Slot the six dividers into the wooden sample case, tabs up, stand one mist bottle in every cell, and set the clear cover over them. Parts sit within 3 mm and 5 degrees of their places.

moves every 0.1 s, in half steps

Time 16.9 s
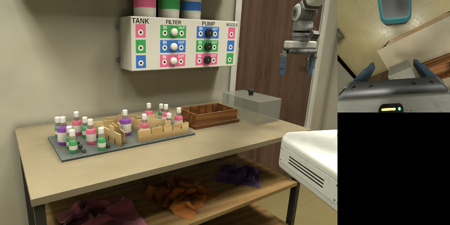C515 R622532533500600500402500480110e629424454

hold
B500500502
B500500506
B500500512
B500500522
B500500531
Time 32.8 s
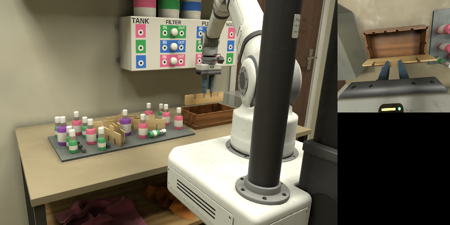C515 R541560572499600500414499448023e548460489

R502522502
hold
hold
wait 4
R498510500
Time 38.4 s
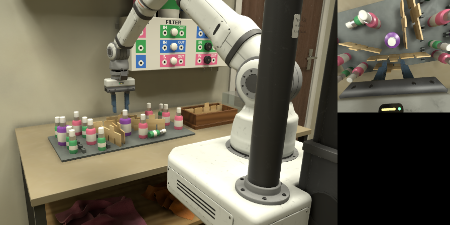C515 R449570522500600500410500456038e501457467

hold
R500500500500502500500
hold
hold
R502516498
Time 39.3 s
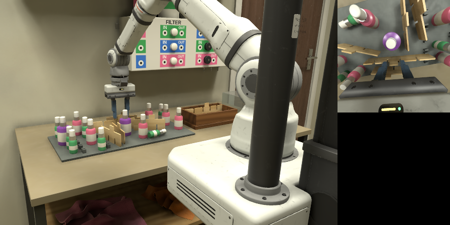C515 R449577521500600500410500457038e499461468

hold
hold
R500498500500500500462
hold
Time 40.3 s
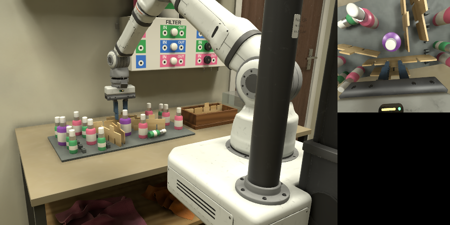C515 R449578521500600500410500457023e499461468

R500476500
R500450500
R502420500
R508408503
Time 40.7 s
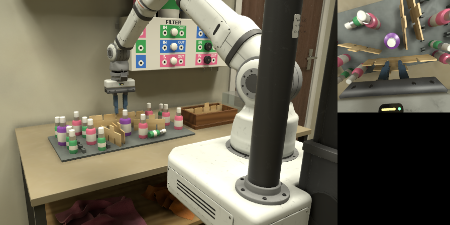C515 R449569521500600500410500457023e502457466

R531412514
R558428524
R584452534
R599470542500498500500
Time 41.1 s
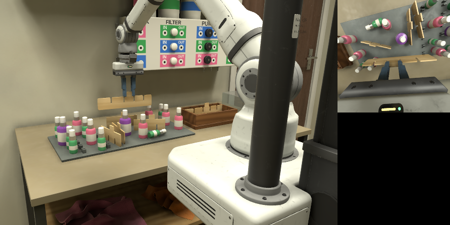C515 R459554526500600500410500457023e510448464

R607488545
R609496547500496500500
R609498547500496500500
R609500545500496500500
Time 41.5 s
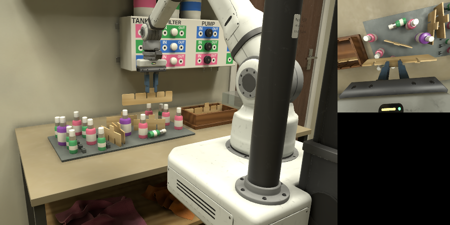C515 R481552535499600500411499454023e522445467

R607498545500496498500
R607498547500496498500
R609498547
R609500547500496500500
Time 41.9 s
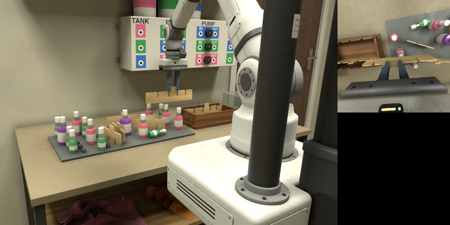C515 R504552545500600500412500452023e532445471

R609498545
R607498545500496500500
R609500545
R607504547500498500500
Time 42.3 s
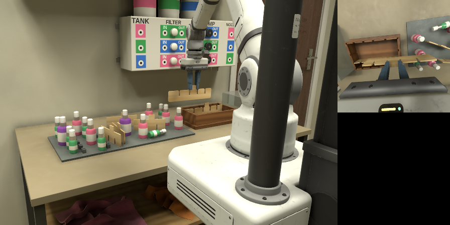C515 R526552555499600499413499450023e542447476

R601512543
R589520538500498498500
R564526528
R537528516
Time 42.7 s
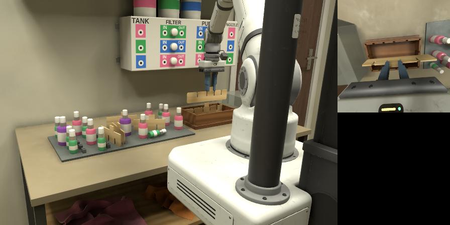C515 R544556563500600499414499449023e550452482

R516518507502500500500
hold
hold
hold
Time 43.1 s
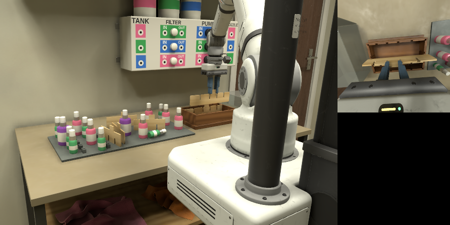C515 R546558564500600500414500449023e551453483

hold
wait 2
R500516500
R500534500
R500540500
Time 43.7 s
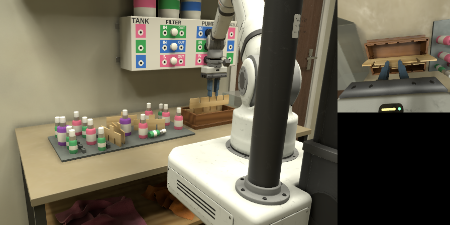C515 R546562564500600500414500449023e551454484

R500532500
R500526500
R500526500
R500528500
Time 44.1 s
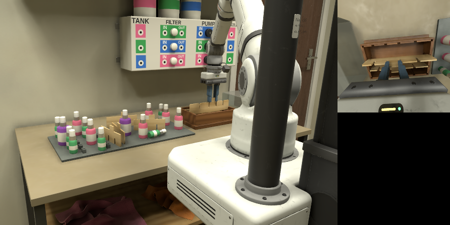C515 R546568564500600500414500449023e551457487

R500530500
R500528500
R500528500
R500524500
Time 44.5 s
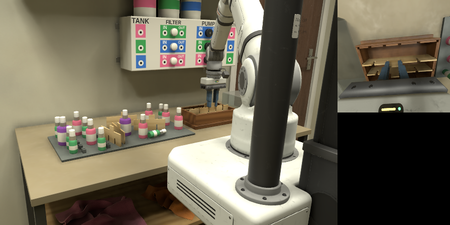C515 R546574564500600500414500449023e551460489

R500518500
R500508500
hold
hold
R500502500500500500510
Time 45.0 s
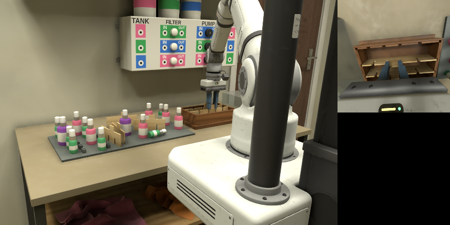C515 R546576564500600500414500449023e550461490

R500502500500500500508
hold
hold
hold
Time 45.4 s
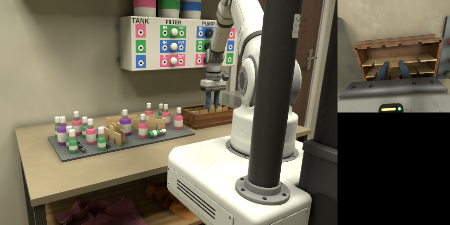C515 R546576564500600500414500449031e550461490

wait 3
R500478500
R498454498500500500507
R483432489
R464434476500504500500
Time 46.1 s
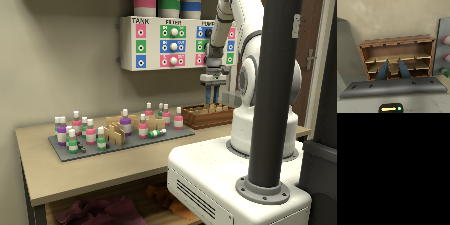C515 R545568563500600500414500449033e550457486

R437446462500508498500
R416466449500512498500
R402486440500516500500
R400500439500520502500
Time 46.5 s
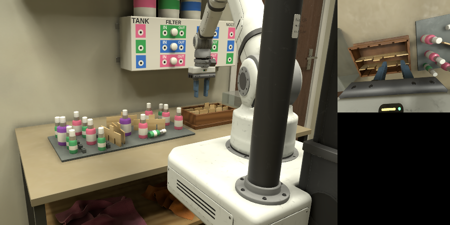C515 R529560553500600500410501456038e543448478

R400506439500522502500
R400508439500522500500
R398506439500522500500
R398508439498522500500
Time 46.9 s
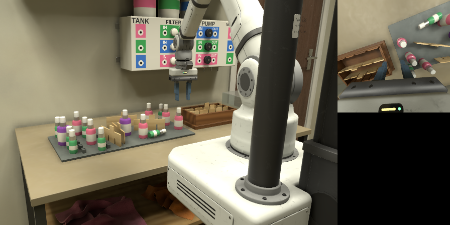C515 R508562541500600501404501471038e533445472

R400510439498520502500
R402512438500518502500
R408518442500516500500
R416526449500512500500
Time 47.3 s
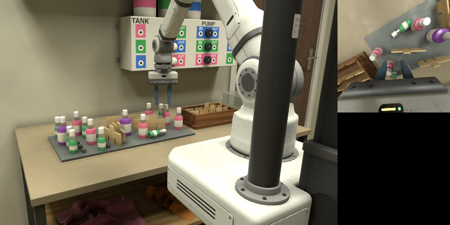C515 R489564528500600500401500484038e523444467

R441532464
R466532478500504502500
R487520491
hold
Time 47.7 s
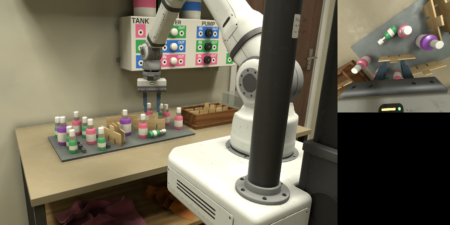C515 R480570523500600500401500487038e517447467

hold
hold
hold
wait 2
R500516502498498500500
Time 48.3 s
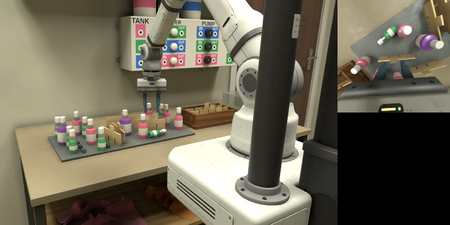C515 R480570523500600500401500487038e517447467

R500532504
R500538504
R500528502
R502516500
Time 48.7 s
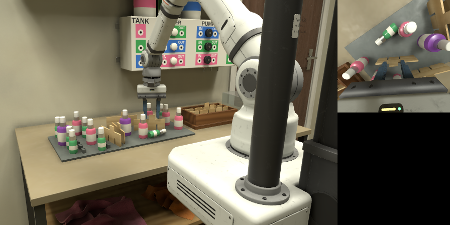C515 R480577524500600499401500486038e515451470

hold
hold
R500498500500498500462
hold
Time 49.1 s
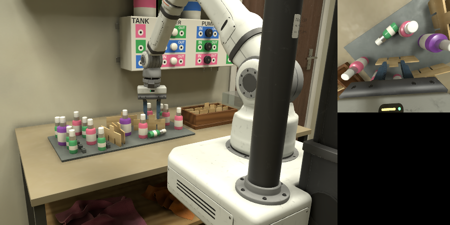C515 R480577524500600499401500486038e515451470

R500500500
hold
hold
hold
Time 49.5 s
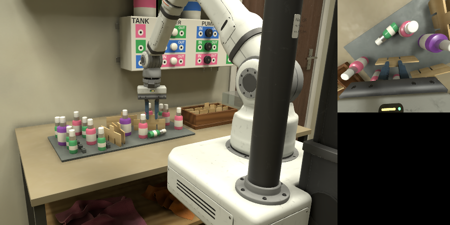C515 R480578524500600499401500486024e515451470

hold
hold
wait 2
R500476500
R500448500
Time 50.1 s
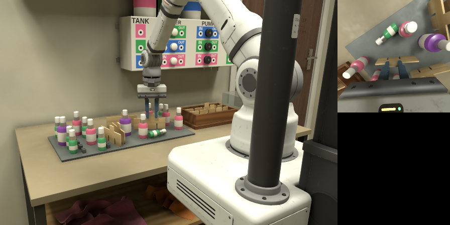C515 R480575524500600499401500486023e516450470

R502420502
R508410503
R529414520500490500500
R553430537500476500500
